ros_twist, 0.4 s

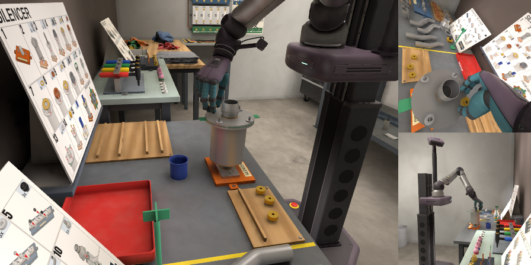R 444 155 200, 0 0 -100, 67 74 -1, 33, tips 8 20 125, 24 68 125, 6 68 125, -10 40 66, -21 39 60. Base. Camera 599 895 469, -13 -90 -42, -99 14 2

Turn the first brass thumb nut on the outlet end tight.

twist: {linear: {x: 0.108, y: -0.048, z: 0.000}, angular: {x: 0.00, y: 0.00, z: 0.00}}
gripper: {position: 0.027}
thumb: {thumb_x: 0.000, thumb_y: 0.000, thumb_z: 0.001}
index: {index_x: 0.000, index_y: 0.000, index_z: 0.000}
middle: {middle_x: 0.000, middle_y: 0.000, middle_z: 0.000}
ring: {ring_x: 0.000, ring_y: 0.000, ring_z: 0.000}
little: {little_x: 0.000, little_y: 0.000, little_z: 0.000}
cmd_vel: {linear: {x: -0.001, y: 0.002}, angular: {z: 0.006}}
